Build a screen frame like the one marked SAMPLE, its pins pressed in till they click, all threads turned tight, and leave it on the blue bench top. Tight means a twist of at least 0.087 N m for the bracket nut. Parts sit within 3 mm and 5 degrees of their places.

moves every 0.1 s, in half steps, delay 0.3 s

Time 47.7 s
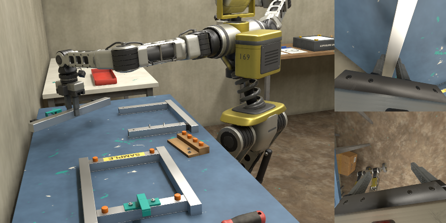C518 R581581776500600500573500569110e643525739 L408615606500600500571500430030e466556563

L527498553500572500500e489502515
L526496550500572500500e488500517
L525496552500572500500e489500520
L527498553502572501500e486500523
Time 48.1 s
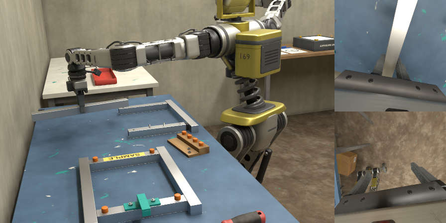C518 R581581776500600500573500569110e643525739 L414615618500600500525500403030e464556566

L527498553502572501500e489500522
L528498551500570500500
L527498553500572500500
L527498553500572500500
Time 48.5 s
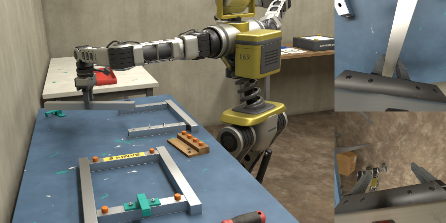C518 R581581776500600500573500569110e643524739 L420615629500600500471500404030e461556570

L527498553500572500500
L526498550500570500500
L525498548502568501500
L522498543502560501500
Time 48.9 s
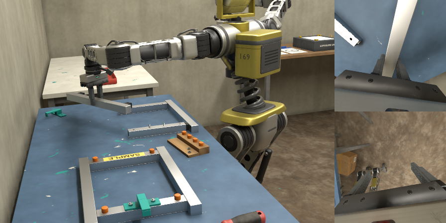C518 R581581776500600500573500569110e643524739 L425615640500600500426500433030e459556576

L517498533500544500500
L510498520500526500500e495496515
L503498509500512500500e498494506
Le499496502
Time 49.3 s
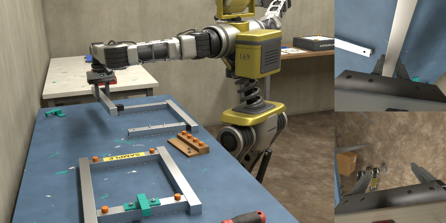C518 R581581776500600500573500569110e643524739 L430615649500600500404500471030e457557582

hold
hold
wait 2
L500496500500502500500
hold
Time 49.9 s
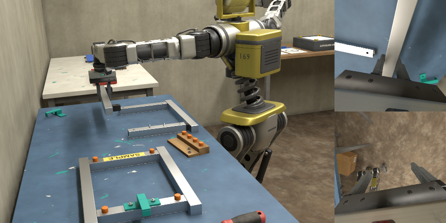C518 R581581776500600500573500569110e643524739 L430616650500600500403500476030e456556583

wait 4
L502500501
hold
hold
hold
